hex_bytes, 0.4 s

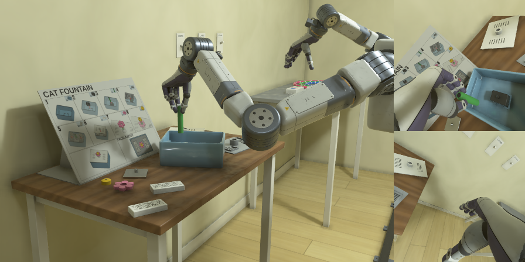R 418 135 1654, 0 100 0, -68 0 73, 96, tips 15 -12 123, 21 106 124, 4 106 125, -13 107 122, -28 104 102. L -55 245 1286, 0 100 0, 66 0 -75, 9, tips 16 -34 124, 24 -59 126, 7 -57 125, -10 -42 56, -22 -42 51. Base. Camera 434, 0 24 97, 100 0 0

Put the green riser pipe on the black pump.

800800800800800800000800800800800800800800800800800800800800800800A7581D99C80E80C701FFF800800800800800800800800800800800800800800800800800800
